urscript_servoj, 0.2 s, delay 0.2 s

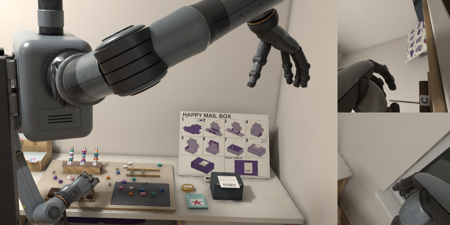R joints 6 106 18 101 -80 75 -162, 498 -346 607, 0 0 -100, 100 0 0, 96, tips 17 -13 122, 29 106 123, 6 107 125, -18 107 121. L joints -31 23 -45 65 -108 -102 93, 198 306 87, 34 93 -11, -80 23 -55, 12, tips 17 -27 108, 26 -66 109, 6 -44 74, -13 -40 66. Torso joints 832. Base. Camera -92 -1062 782, 40 87 -28, 91 -40 5
servoj([0.1129, 1.8494, 0.3190, 1.7690, -1.3933, 1.3038, -2.8209]) # right
rq_move(0) # right
set_thumb([0.017, -0.013, 0.122]) # right
set_index([0.029, 0.106, 0.123]) # right
set_middle([0.006, 0.107, 0.125]) # right
set_ring([-0.018, 0.107, 0.121]) # right
servoj([-0.5365, 0.3997, -0.7926, 1.1424, -1.8904, -1.7756, 1.6204]) # left
rq_move(223) # left
set_thumb([0.017, -0.027, 0.108]) # left
set_index([0.026, -0.066, 0.109]) # left
set_middle([0.006, -0.044, 0.074]) # left
set_ring([-0.013, -0.040, 0.066]) # left
set_torso([0.832])
set_base([0.000, 0.000, 0.0000])

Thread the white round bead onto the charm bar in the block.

servoj([0.1133, 1.8442, 0.3242, 1.7715, -1.3981, 1.3094, -2.8189]) # right
servoj([-0.4965, 0.2903, -0.7552, 1.2082, -1.7957, -1.7524, 1.6425]) # left
rq_move(218) # left
set_thumb([0.017, -0.026, 0.108]) # left
set_index([0.026, -0.067, 0.109]) # left
set_middle([0.006, -0.044, 0.075]) # left
set_base([0.000, 0.000, 0.0001])
